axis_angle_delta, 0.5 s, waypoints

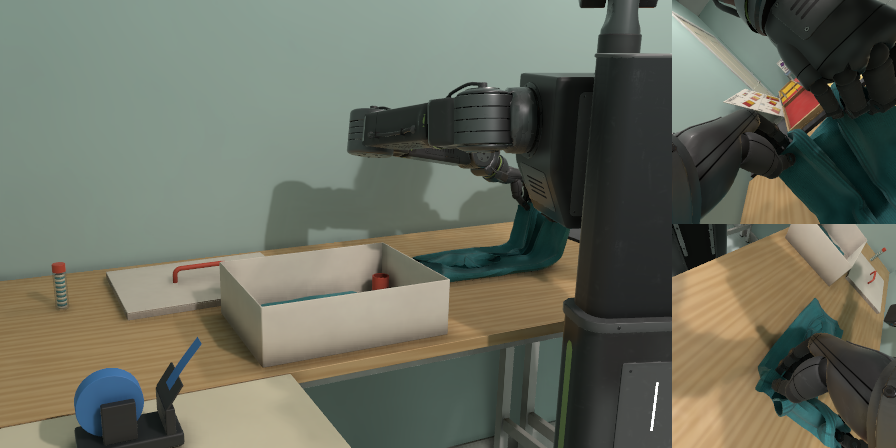R 404 -83 115, 10 -35 -93, -29 89 -36, 3, tips 13 33 103, 18 48 105, 3 48 105, -11 44 102, -23 45 92. L 514 -45 116, 11 -33 -94, -29 89 -35, 1, tips 14 -35 103, 18 -50 105, 3 -48 105, -10 -44 103, -23 -46 92. Base. Camera -1073 562 492, 96 -9 -25, -10 -100 0

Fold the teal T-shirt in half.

right position: -0.2 0.5 0.3; rotation: -0.93 -0.38 0.01 0.5; gripper: 0.0; thumb: 0.2 1.2 -0.5; index: -0.1 -0.8 -0.3; middle: 0.1 -0.3 -0.1; ring: 0.0 0.0 0.0; little: 0.0 0.0 0.0
left position: -0.1 0.5 0.3; rotation: -0.94 -0.27 -0.22 0.5; gripper: 0.0; thumb: 0.0 -1.1 -0.4; index: -0.1 0.8 -0.3; middle: 0.0 0.3 -0.1; ring: 0.0 0.0 0.0; little: 0.1 0.0 0.0
base: 0.0 0.0 0.0
